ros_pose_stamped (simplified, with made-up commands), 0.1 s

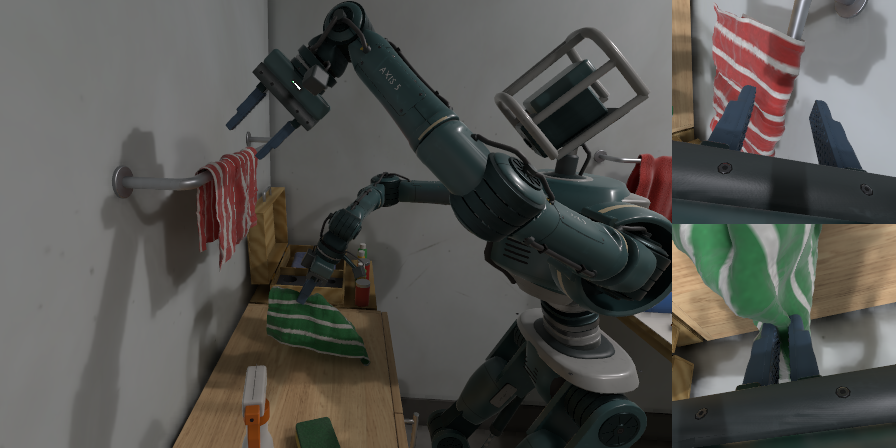R 566 -60 136, 45 -3 -89, 6 100 0, 10. L 634 179 530, 70 -3 -71, 71 -3 70, 50. Base. Camera 513 781 585, -2 -95 -30, -100 1 3
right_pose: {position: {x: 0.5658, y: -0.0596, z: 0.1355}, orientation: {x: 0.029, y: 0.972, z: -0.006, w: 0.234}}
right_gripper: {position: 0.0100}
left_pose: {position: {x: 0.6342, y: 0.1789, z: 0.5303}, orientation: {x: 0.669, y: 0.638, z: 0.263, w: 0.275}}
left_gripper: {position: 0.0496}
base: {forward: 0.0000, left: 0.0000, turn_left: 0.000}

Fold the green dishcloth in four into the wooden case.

right_pose: {position: {x: 0.5838, y: -0.0604, z: 0.1193}, orientation: {x: 0.025, y: 0.968, z: -0.004, w: 0.249}}
right_gripper: {position: 0.0057}
left_pose: {position: {x: 0.6342, y: 0.1789, z: 0.5302}, orientation: {x: 0.669, y: 0.638, z: 0.263, w: 0.275}}
base: {forward: -0.0002, left: -0.0001, turn_left: 0.000}
